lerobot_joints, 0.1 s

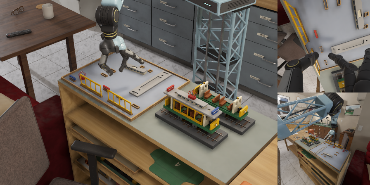R joints 2 65 41 65 -38 67 -134, 851 272 1010, -8 1 -100, -99 12 8, 30, tips 0 -28 175, 30 124 157, 0 25 178, -30 125 157. Torso joints 632. Camera 1610 1631 1957, -45 -69 -57, -83 56 -2
{"j1.pos": 1.9, "j2.pos": 64.5, "j3.pos": 41.5, "j4.pos": 65.3, "j5.pos": -37.8, "j6.pos": 67.0, "j7.pos": -134.4, "grip.pos": 20, "thumb_x.pos": 0.0, "thumb_y.pos": -28.2, "thumb_z.pos": 175.4, "index_x.pos": 30.3, "index_y.pos": 124.4, "index_z.pos": 157.2, "middle_x.pos": 0.0, "middle_y.pos": 25.2, "middle_z.pos": 177.9, "ring_x.pos": -30.3, "ring_y.pos": 124.6, "ring_z.pos": 156.7, "t1.pos": 632.2}

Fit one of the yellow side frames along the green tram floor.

{"j1.pos": 3.2, "j2.pos": 68.0, "j3.pos": 42.2, "j4.pos": 58.6, "j5.pos": -40.2, "j6.pos": 70.4, "j7.pos": -148.4, "grip.pos": 20, "thumb_x.pos": 0.0, "thumb_y.pos": -28.4, "thumb_z.pos": 175.4, "index_x.pos": 30.3, "index_y.pos": 124.4, "index_z.pos": 157.1, "middle_x.pos": 0.0, "middle_y.pos": 25.2, "middle_z.pos": 177.6, "ring_x.pos": -30.3, "ring_y.pos": 124.4, "ring_z.pos": 156.8, "t1.pos": 632.2}
